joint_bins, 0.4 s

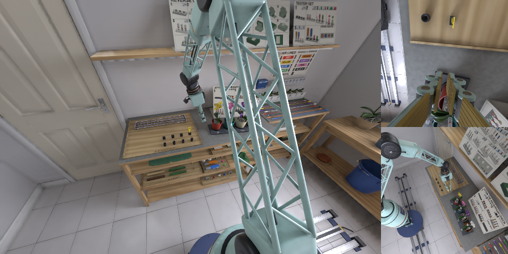R joints -1 38 102 -26 44 113, 800 -91 163, -1 -31 -95, 100 -4 0, 11. Torso joints 155. Camera 62 190 744, 74 -18 -65, -24 -97 0

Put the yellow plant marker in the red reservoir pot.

105 134 126 130 129 143 16 128
